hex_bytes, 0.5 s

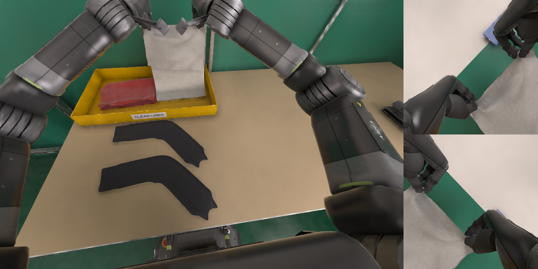R -9 182 604, -10 72 69, -32 -67 67, 0, tips 15 39 125, 21 53 126, 5 53 126, -12 47 121, -28 49 109. L -182 181 580, -10 72 68, -13 67 -73, 0, tips 16 -39 125, 21 -52 126, 2 -52 126, -12 -47 122, -28 -49 109. Base. Head -8 48. Camera 465, 2 83 55, 100 -2 0

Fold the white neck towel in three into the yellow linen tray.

7E883B9F57A87E87F5FFF8008008008008008008008008008008008008008008007F37D09F88587E180BFFF800800800800800800800800800800800800800800800800800800800800
